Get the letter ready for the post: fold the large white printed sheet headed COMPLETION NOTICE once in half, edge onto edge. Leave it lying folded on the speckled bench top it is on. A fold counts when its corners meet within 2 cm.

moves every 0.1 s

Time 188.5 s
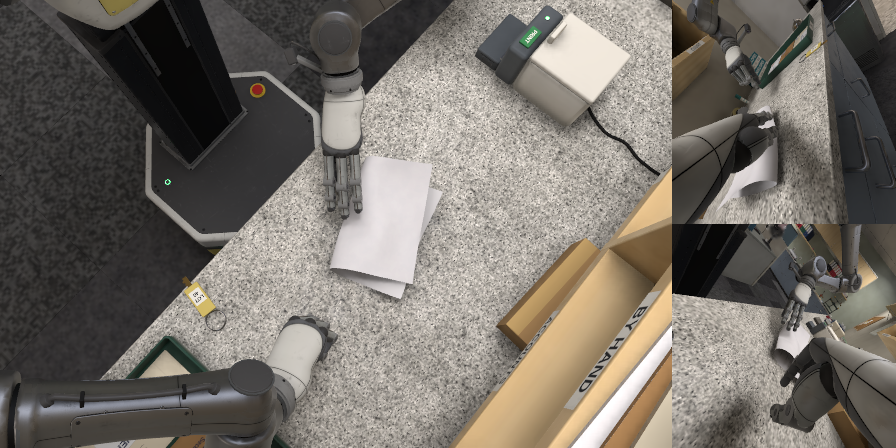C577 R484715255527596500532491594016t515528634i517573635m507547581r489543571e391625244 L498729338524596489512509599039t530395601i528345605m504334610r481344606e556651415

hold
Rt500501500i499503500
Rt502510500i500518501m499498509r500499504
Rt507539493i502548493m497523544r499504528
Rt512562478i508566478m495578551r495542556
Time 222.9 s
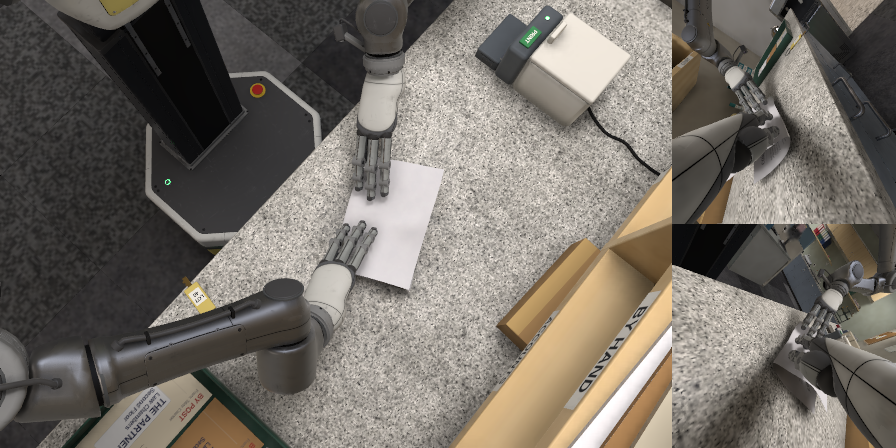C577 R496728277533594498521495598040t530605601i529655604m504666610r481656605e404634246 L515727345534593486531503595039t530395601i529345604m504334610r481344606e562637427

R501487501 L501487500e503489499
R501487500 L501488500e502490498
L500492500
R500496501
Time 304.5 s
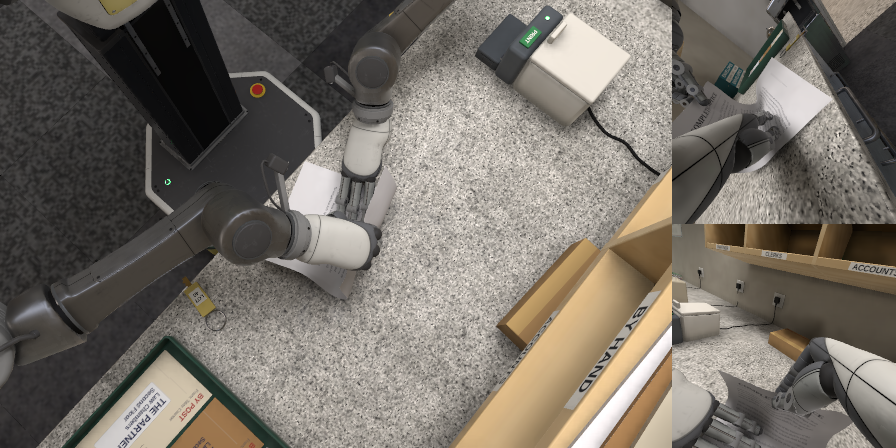C577 R504701298528591529592483464000t517540636i518554635m507548568r488547560e387657254 L507737331525596490534501594039t531395600i529345604m505334610r481343605e559641409

R496499502499501497500t502518494 Lt500499499i500501501
R488500505496501491500t502518494 Lt500498497
R481501509494500486500t502518494 Lt500499498
R478501510494499483500t502518494 Lt500501502
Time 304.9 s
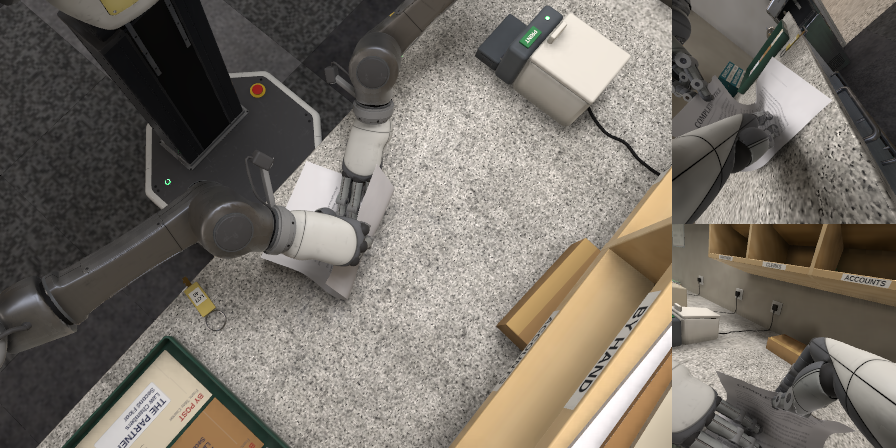C577 R501702300538589525589471465000t517540636i518554635m507548568r488547560e379664258 L507737331525596490534501594037t531393598i528345604m505334610r481343604e559641409

R479502510494500483500t502518494
R481504509494500483500t502518494 Lr500502502
R482506509493500483500t502518494 Lt500501501
R483508509493500483500t502518494 Lr499503502
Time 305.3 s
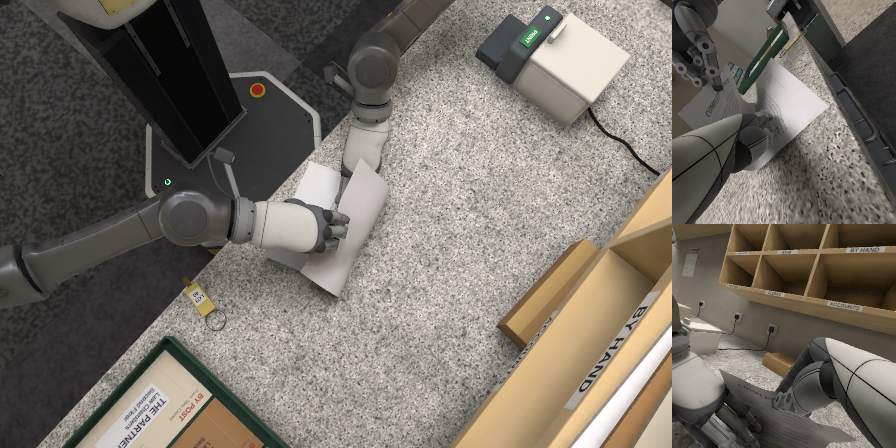C577 R494703302559579517579448469000t517540636i518554635m507548568r488547560e361679275 L507737331525596490534501594038t531394600i528345605m505334610r482342604e559641409

R483509509494500483500t502518494 Lr498503503
R483510509494500483500t502518494 Lt500501502i501500501
R482513509493500483500t502518494
R482516508493500484500t502518494 Lr497502502
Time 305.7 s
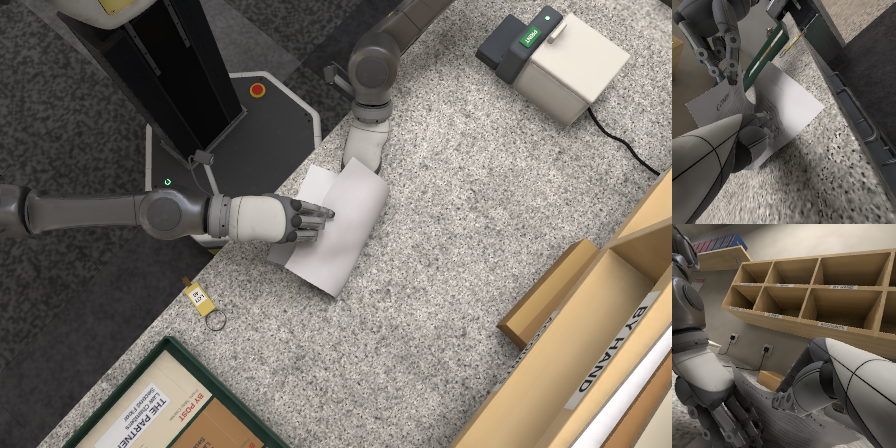C577 R488705305574566512567430474000t517540636i518554635m507548568r488547560e348697313 L507737331525596490534501594039t531394600i528345605m505334610r482344605e559641409

R484516506494501486500t502518494e513525610 Lt499502502i502501501
R491509503497501492500t502518494e514511562 Li502501500r497501502
Rt502518495
Rt502518495 Li502501500
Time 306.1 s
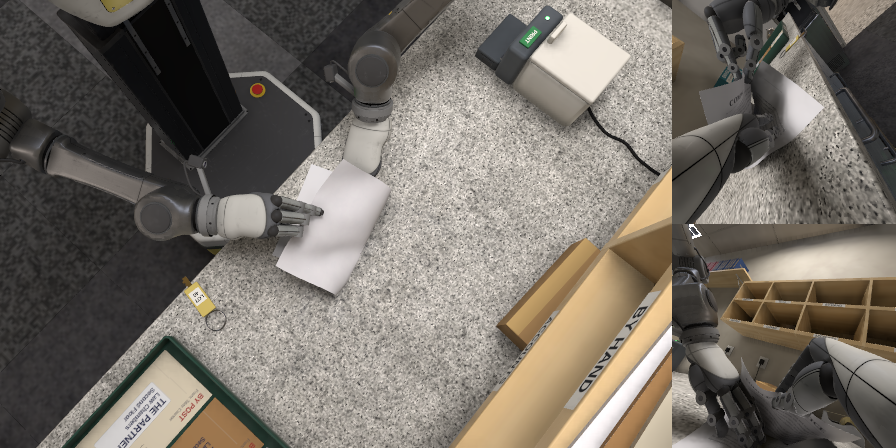C577 R484710307584554507555419478000t517540636i518554635m507548568r488547560e351703342 L507737331525596490534501594039t530395601i528346606m505334610r482344606e559641409

Rt502518494 Li502501500
Rt502518494 Li502501499r497501500
Rt502518494 Li502501498r496501500
R499499501t502518494 Li502500497r496500500
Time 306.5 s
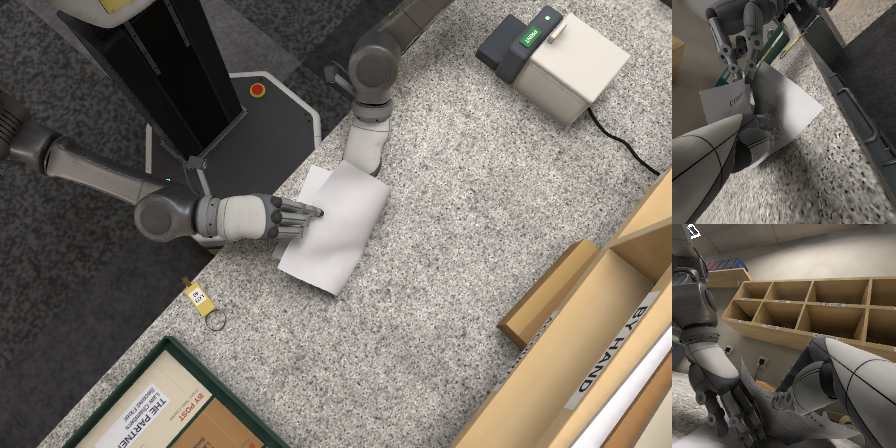C577 R484710307584554507555419478000t517540636i518554635m507548568r488547560e351703342 L507737331525596489534502594039t530396601i529346606m505334610r482344606e559642409

Rt502518494 Li502497493r496500500
Rt502518494 Lt500500501i501498495
Rt502518494 Li499500501
Rt502518494
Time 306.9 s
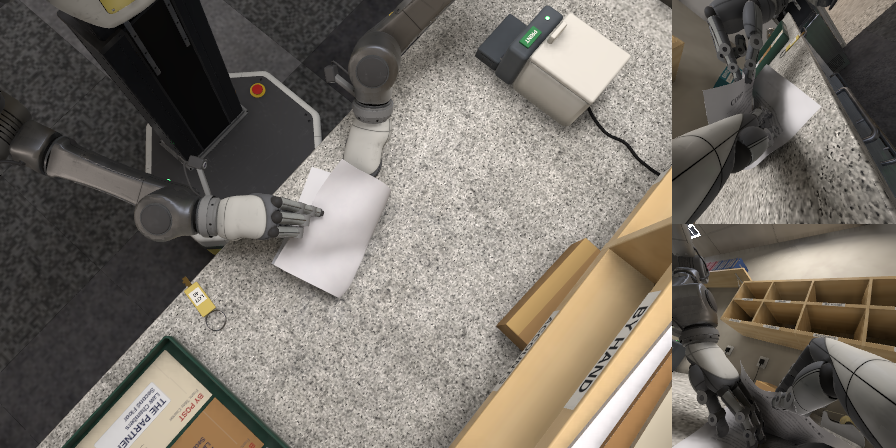C577 R484710307584555507555419478000t517540636i518554635m507548568r488547560e351703342 L507737331525596490534501594039t531395600i530344601m504334610r480343605e559641409

Rt502518494 Lt499502502i499501504r498501501
Rt502518494 Li499502503
Rt502518494 Li500500501
Rt502518494 Lt499502503
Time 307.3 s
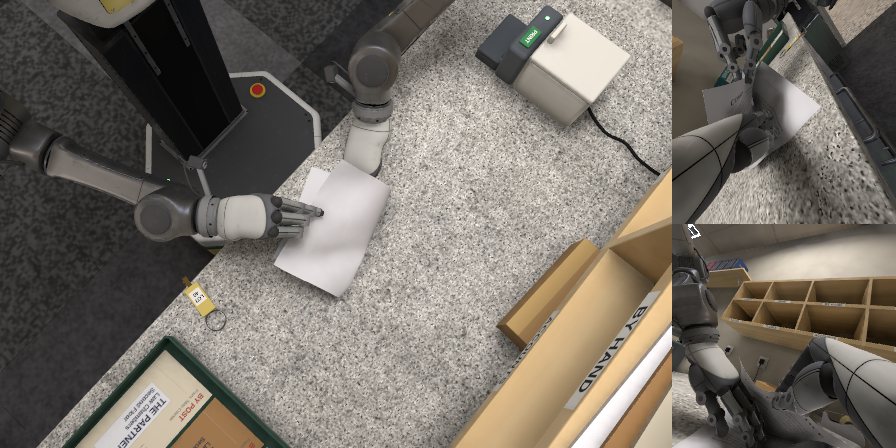C577 R484710307584555507555419478000t517540636i518554635m507548568r488547560e351703342 L507737331525596490534501594039t531395600i529345604m504334610r480344605e559641409

Rt502518494 Lr499501501
Rt502518494
Rt502518494 Li500500501
Rt502518494
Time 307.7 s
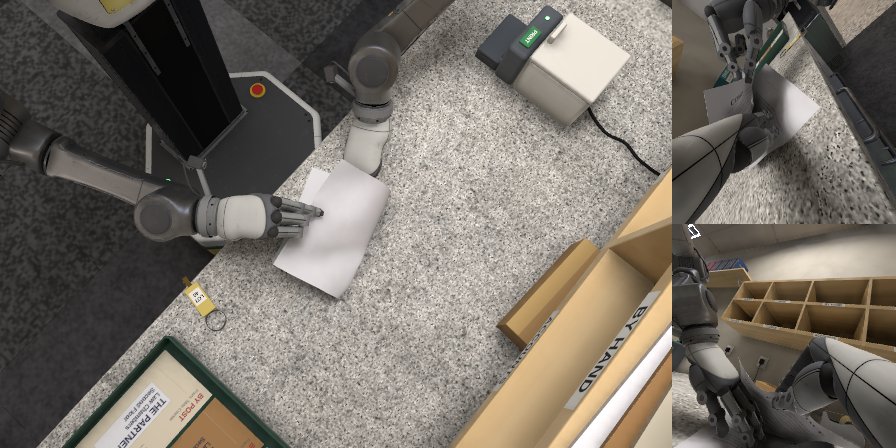C577 R484710307584555507555419478000t517540636i518554635m507548568r488547560e351703342 L507737331525596490534501594039t531395600i529344604m504334610r479344606e559641409

Rt502518494 Lr501500500
Rt502518494 Lt499503503i500501500r502499499
Rt502518494 Li500501501
Rt502518494
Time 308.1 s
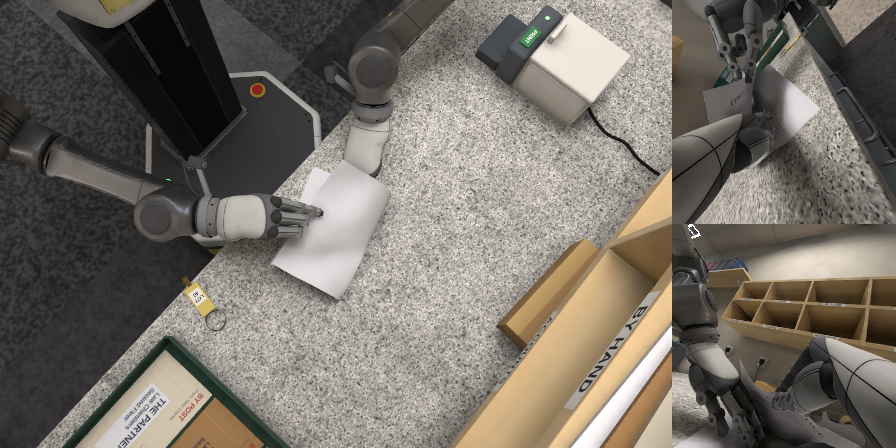C577 R484710307584555507555419478000t517540636i518554635m507548568r488547560e351703342 L507737331525596490534501594039t531395600i529345604m504334610r481344605e559641409

Rt502518494
Rt502518494 Lt500502502
Rt502518494
Rt502518494 Lt499502503i500501501
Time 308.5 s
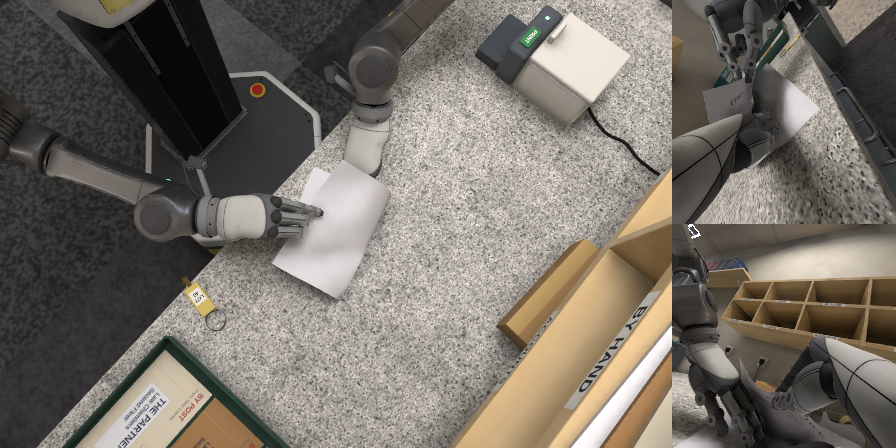C577 R484710307584555507555419478000t517540636i518554635m507548568r488547560e351703342 L507737331525596490534501594040t530395600i529345604m504334610r481344605e559641409

Rt502518494
Rt502518494 Li499502501
Rt502518494 Lt499503504
Rt502518494
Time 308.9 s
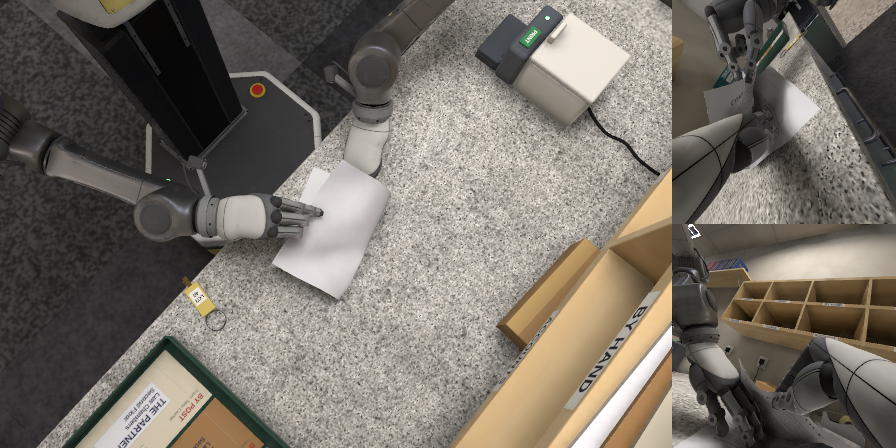C577 R484710307584555507555419478000t517540636i518554635m507548568r488547560e351703342 L507737331525596490534501594038t531395601i528346605m504334610r481344605e559641409

Rt502518494
Rt502518494 Lt499504505
R499499501499500498500t502518494 L500500501t499504504i501500500
R499500501498500494500t502518494 L500498502
R499501501497500491500t502518494 L500495504t499504504
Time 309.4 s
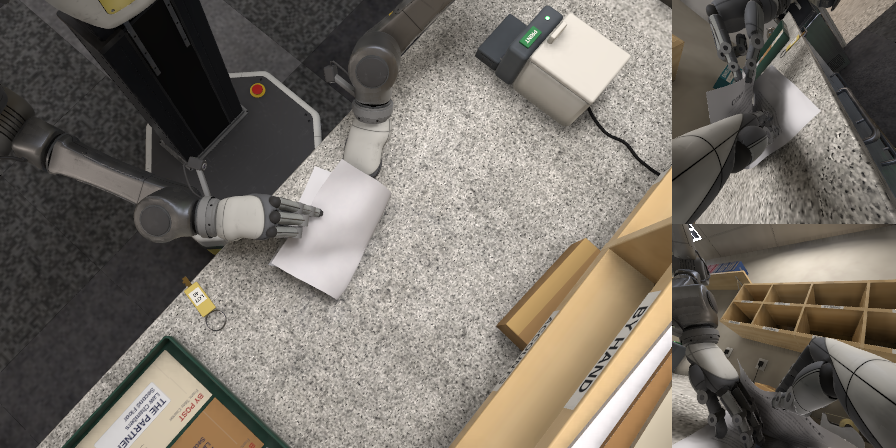C577 R484710306586551507552417479000t517540636i518554635m507548568r488547560e353704346 L507737331525596490534501594040t530396602i529346605m505334610r481344605e559641409

R498502502495500489500t502518494 L499492506500500499500i500499500
R498502502495500489500t502518494 L499491509t500500501
R499502501496500490500t502518494 L500492513t501498498
R499502501497500492500t502518494e512503506 L503494519t501497497e505493514
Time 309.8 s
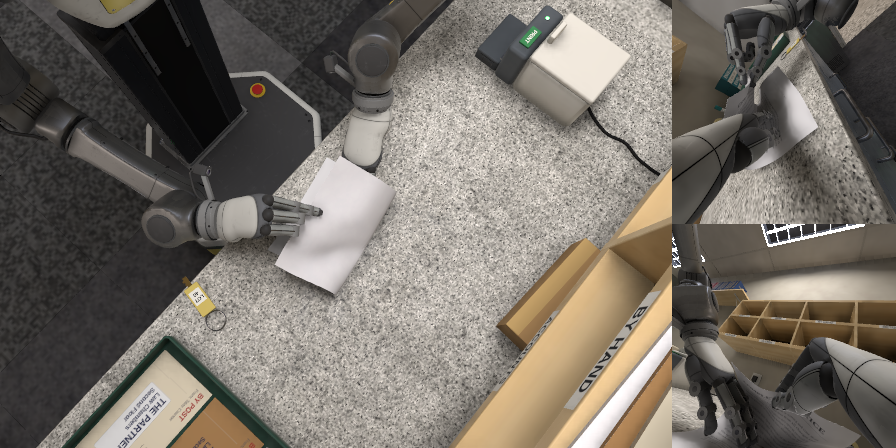C577 R483710307592538504538409485000t517540636i518554635m507548568r488547560e360705356 L507734335526596490534501594042t530397603i529345605m505334610r481344605e560639412

R498503501497500493500t502518494 L506496525
R497505501497500493500t502518494e506502499 L509497531
R497506502498500495500t502518494e502501496 L511498535
R497508502t502518494e499500495 L512497537
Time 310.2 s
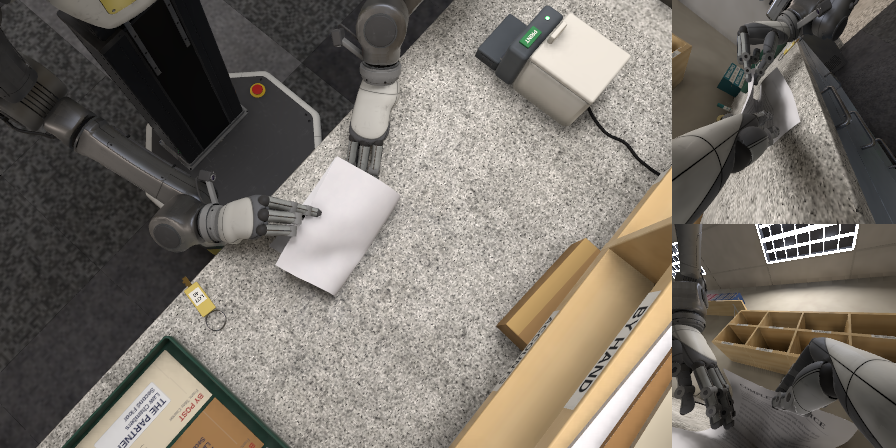C577 R483712307596529502529405488000t517540636i518554635m507548568r488547560e362706357 L511733347526596490534501594040t530396601i529345605m505334610r481344605e562636424

R495509502500500499500t502518494e498500496 L512496536
R495508502t502518494e496499496 L510495533
R495508502t502518494e495499495 L507494528
R495508501t502518494e495499495 L504493522
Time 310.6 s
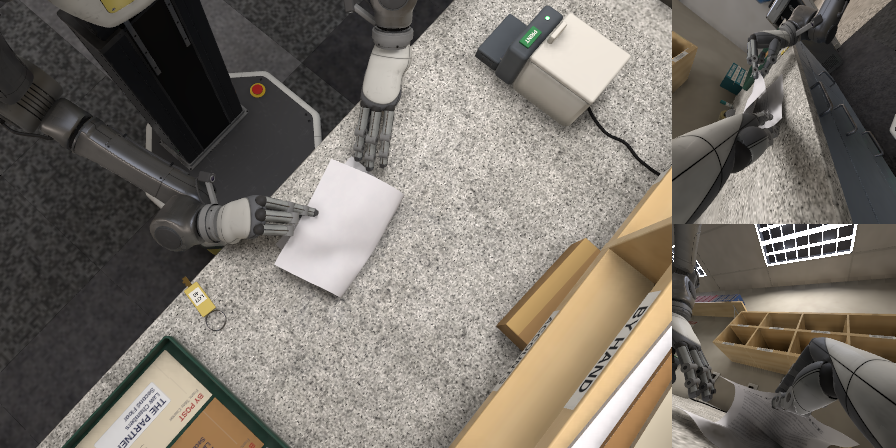C577 R481716308596528502528405488000t517540636i518554635m507548568r488547560e361706356 L515730361526596490534501594039t530395601i529345605m505334610r481344605e563632439

R495507501t502518494e495500495 L501494514
R496505501t502518494e496500496 L500494508
Rt502518494
R498500500t502518494
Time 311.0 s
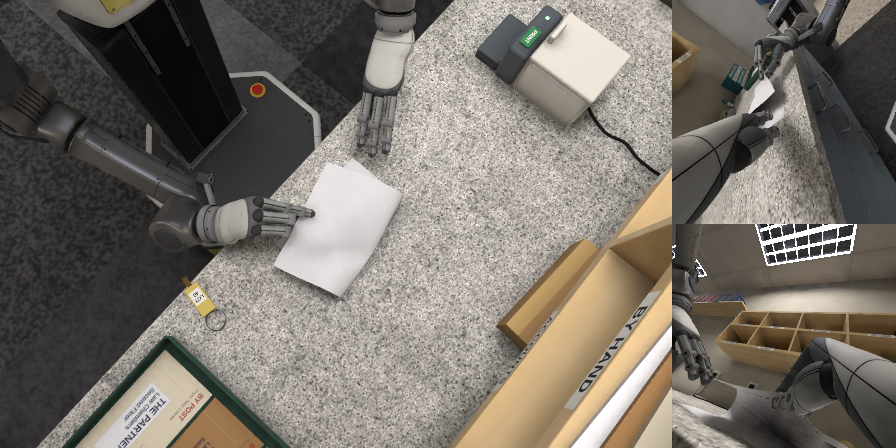C577 R480718308596528502528405488000t517540636i518554635m507548568r488547560e359705354 L516728365526596490534501594039t530395601i529345605m505334610r481344605e562630444

Rt502518494
Rt502518494
Rt502518494
Rt502518494
Rt502518494 L498499500
Rt502518494
Rt502518494
Rt502518494
Rt502518494
Rt502518494
Rt502518494 L500490504
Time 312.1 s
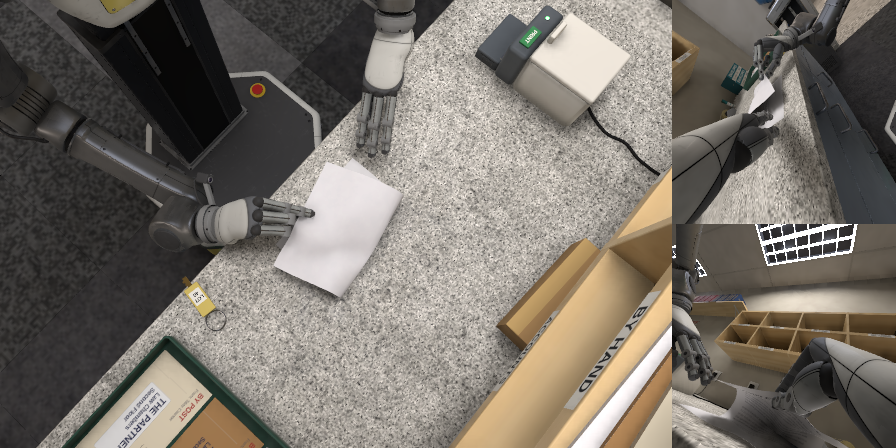C577 R480718308596528502528405488000t517540636i518554635m507548568r488547560e359705354 L516728365526596490534501594039t530395601i529345605m505334610r481344605e563630444

Rt502518494 L502477510
R500500503500502500500t502518494 L502474510499502497500
R502501505500504500500t502518494e503499510 L501480506497505494500
R504502507500505500500t502518494e504499512 L500486501495507491500
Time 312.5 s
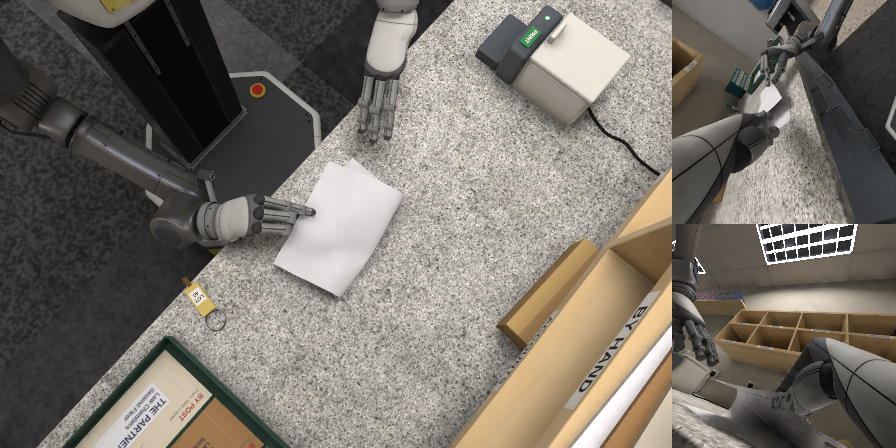C577 R480718309596528500528405488000t517540636i518554635m507548568r488547560e360705357 L517720368529595487537501593039t530395601i529345605m505334610r481344605e563623449

R504502506501506500500t502518494e505499514 L501489498493508489500
R504502507501506500500t502518494e506499518 L502490496492509488500
R504502507500506500500t502518494e509498520 L503491494493510488500
R504502507500506500500t502518494e511497521 L504493491493510488500
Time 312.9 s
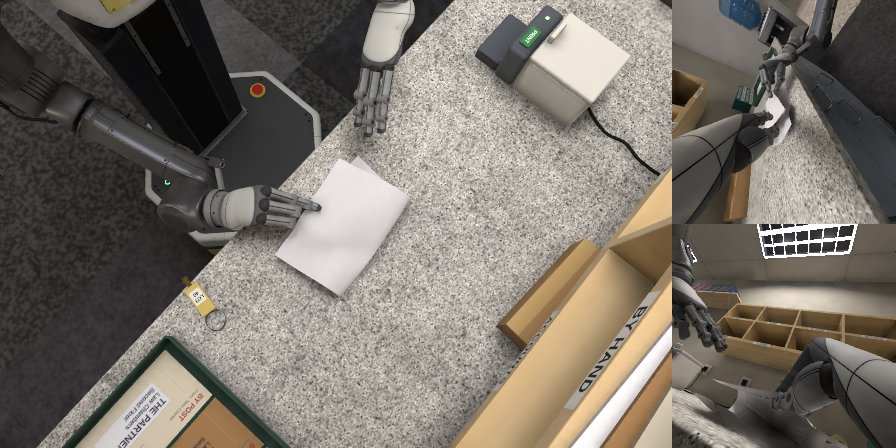C577 R483720312595529492527405485000t517540636i518554635m507548568r488547560e362705364 L519715366542587473549503587039t530395601i529345605m505334610r481344605e562623451

R504502506501507500500t502518494e511497521 L505494488492509488500
R504502506501506500500t502518494 L506495484492509487500e502503492
R504502507501506500500t502518494 L507496481493509487500e502504488
R504502507500506500500t502518494e508496517 L508497477493509488500e502504486
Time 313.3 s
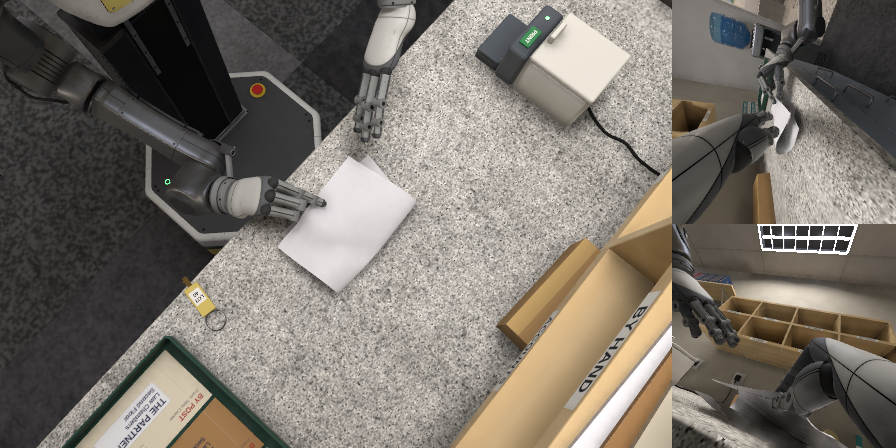C577 R485721314594529483526405481000t517540636i518554635m507548568r488547560e367703372 L522713359552574458561502579039t530395601i529345605m505334610r481344605e563624448

R504502506500506500500t502518494e507497514 L507499475493509488500e502506485
R502501504500504500500t502518494e505498509 L505499481494507491500e501505488
R500500502t502518494 L501499491
Rt502518494
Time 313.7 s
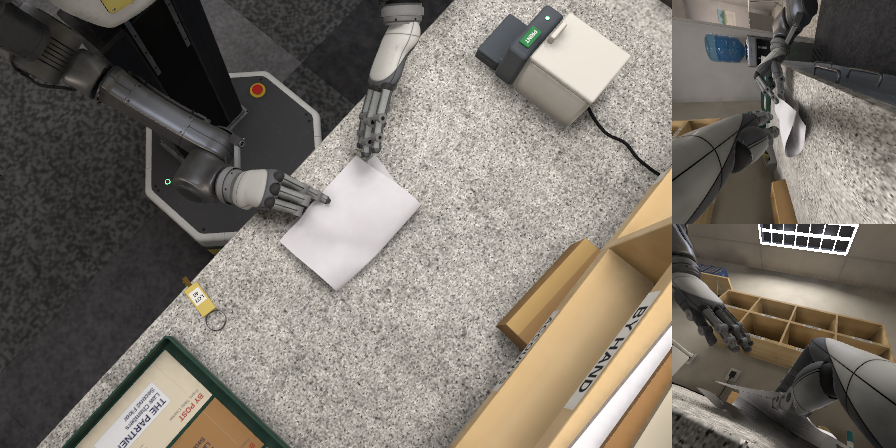C577 R486721316593529478525405480000t517540636i518554635m507548568r488547560e369702376 L525712351556564447568500573039t530395601i529345605m505334610r481344605e563626444

Rt502518494
Rt502518494
Rt502518494
Rt502518494
R499500499t502518494
Rt502518494
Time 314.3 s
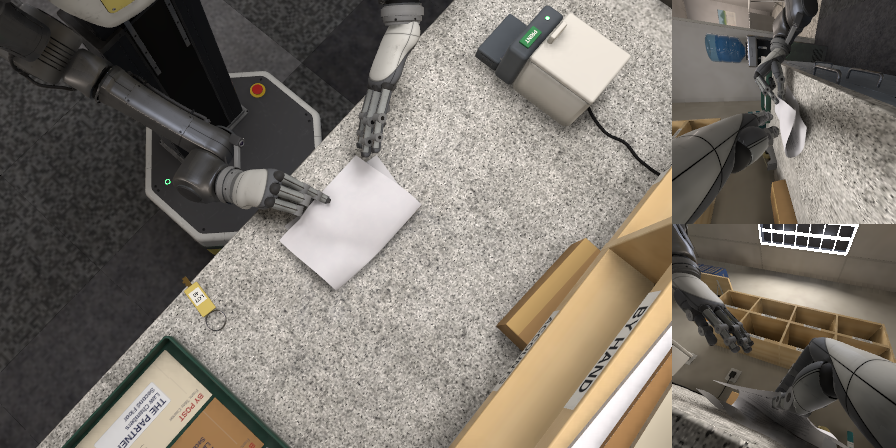C577 R486721316593529478525405480000t517540636i518554635m507548568r488547560e369702376 L525712351556564447568501573039t530395601i529345605m505334610r481344605e563626444

Rt502518494
Rt502518494
Rt502518494
Rt502518494 L500499501502501501500
Rt502518494 L502499503507502505500
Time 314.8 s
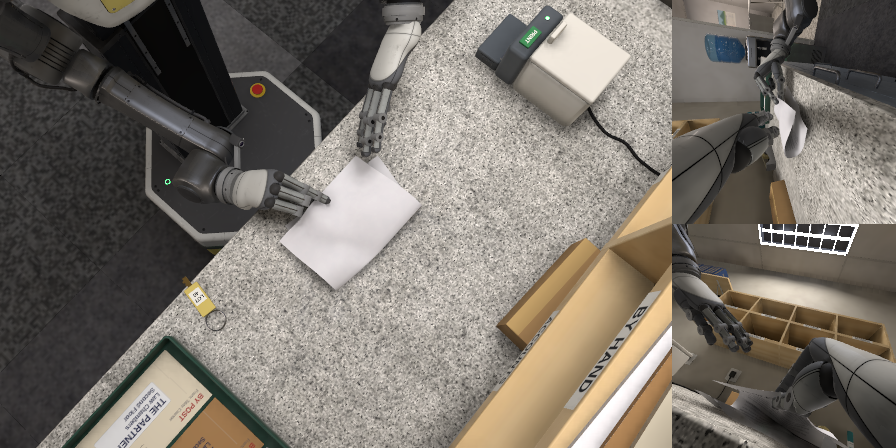C577 R486721315593529478525405480000t517540636i518554635m507548568r488547560e369702376 L525713352554566448569500572039t530395601i529345605m505334610r481344605e563626444

Rt502518494 L504498505512502509500
Rt502518494 L505497505515503511500
Rt502518494 L505498505515503512500
Rt502518494 L504499504515503512500
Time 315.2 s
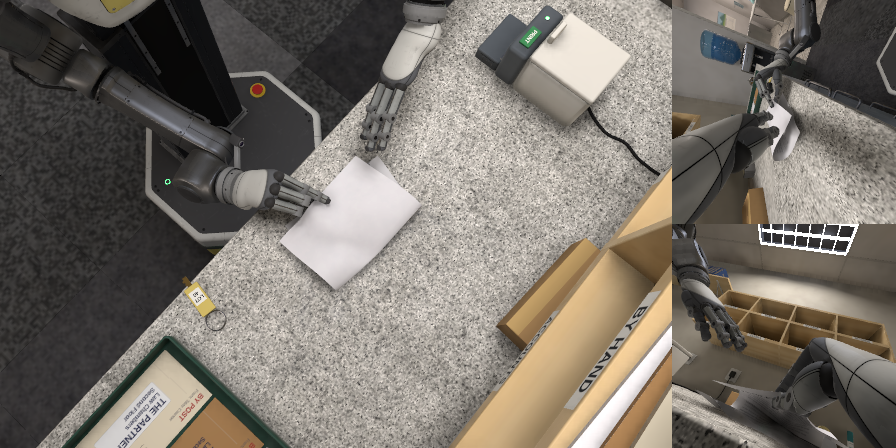C577 R486722315593529478525405480000t517540636i518554635m507548568r488547560e369702376 L527713355540583462572497569039t530395601i529345605m505334610r481344605e564615444

Rt502518494 L504499504515503511500
Rt502518494 L504500503515503511500
Rt502518494 L503501502515502511500
Rt502518494 L502502501515502511500
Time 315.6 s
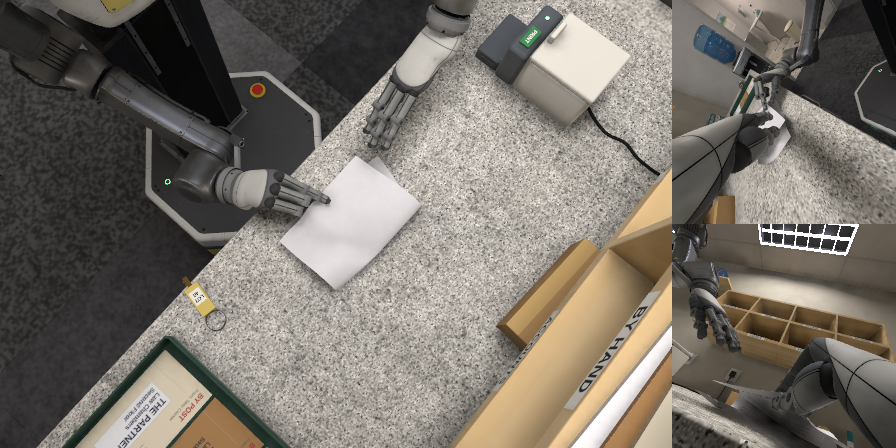C577 R486721315593529478525405480000t517540636i518554635m507548568r488547560e369702376 L529714357524595479576495565039t530395601i529345605m505334610r481344605e565606438

Rt502518494 L502502501514503511500
Rt502518494 L502502501515503511500
Rt502518494 L502503501515503511500
Rt502518494 L501504499515503511500e499500471
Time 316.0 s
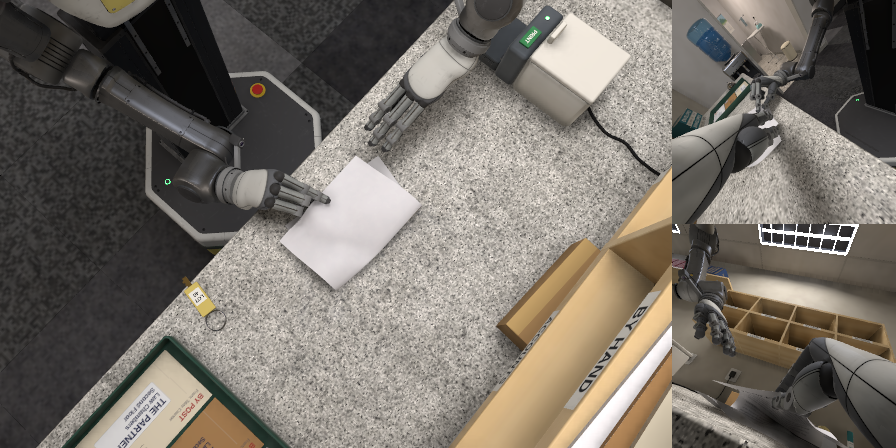C577 R486721315593529478525405480000t517540636i518554635m507548568r488547560e369702376 L529716358507600499580495560039t530395601i529345605m505334610r481344605e565601427

Rt502518494 L501505499515503511500
Rt502518494 L501506499515502511500
Rt502518494 L501506499515502511500e499513476
Rt502518494 L500507498514503511500e498522477
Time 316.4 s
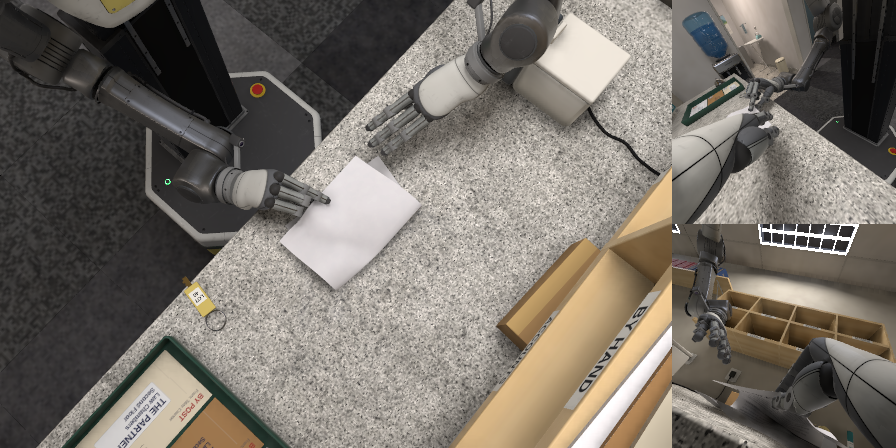C577 R486721315593529478525405480000t517540636i518554635m507548568r488547560e369702376 L530718359491597520583496555039t530395601i529345605m505334610r481344605e565604416

Rt502518494 L500509499513503510500e498523479
Rt502518494 L498511499510502507500e498524482
Rt502518494 L497513498507501504500e498524488
Rt502518494e500500500 L496520498e498526493
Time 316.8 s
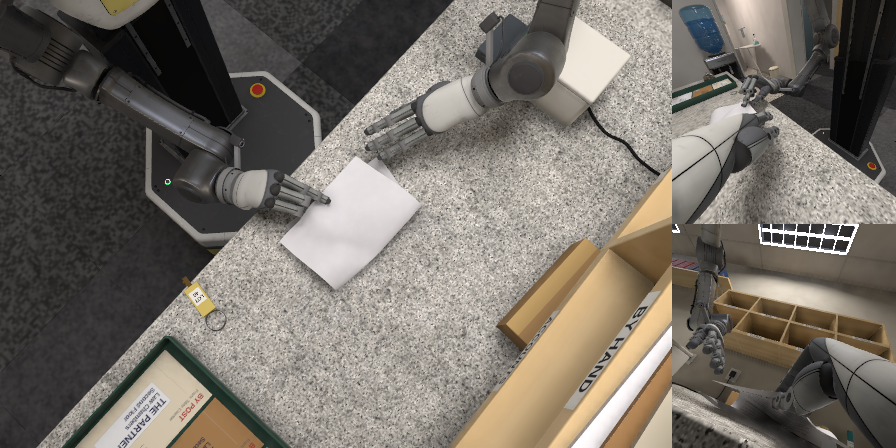C577 R486722315593529478525405480000t517540636i518554635m507548568r488547560e368703376 L529724358482593533585497553039t530395601i529345605m505334610r481344605e564613410

Rt502518494 L496522498
Rt502518494 L497519498
Rt502518494 L497516500500500500500
Rt502518494 L498511499
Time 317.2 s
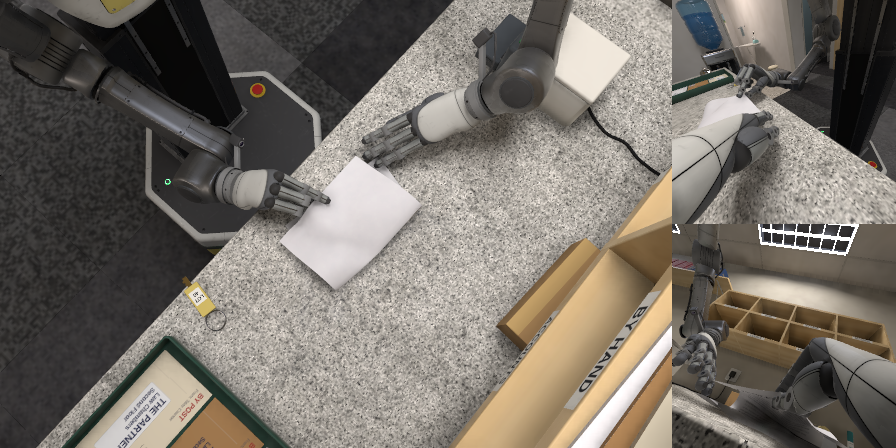C577 R486722315593529478525405480000t517540636i518554635m507548568r488547560e369702376 L528732358482592534585497553039t530395601i529345605m505334610r481344605e563621408

Rt502518494 L498508500
Rt502518494
Rt502518494e497501496 L499500500
Rt502518494e488503485
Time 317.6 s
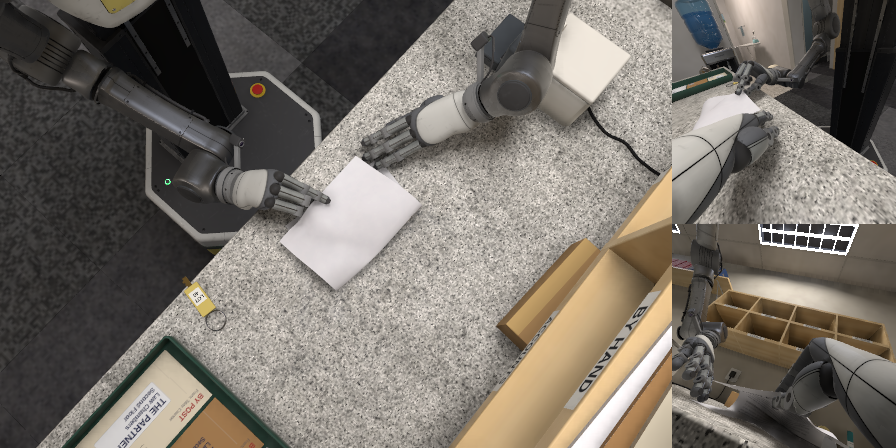C577 R486721316593529478525405480000t517540636i518554635m507548568r488547560e368702376 L528733358482593534585497553039t530395601i529345605m505334610r481344605e562623407

Rt502518494e480504474
Rt502518494e478504469
Rt502518494e479503467
Rt502518494e481502467
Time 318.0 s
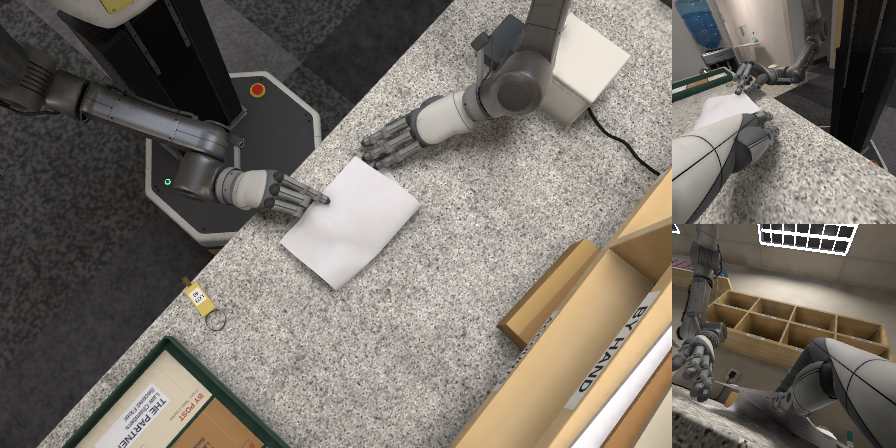C577 R486722315593529478525405480000t517540636i518554635m507548568r488547560e360704364 L528733358482593534585497553039t530395601i529345605m505334610r481344605e562623407

Rt502518494e483501465
Rt502518494e485500464
Rt502518494e487499462
Rt502518494e489498459
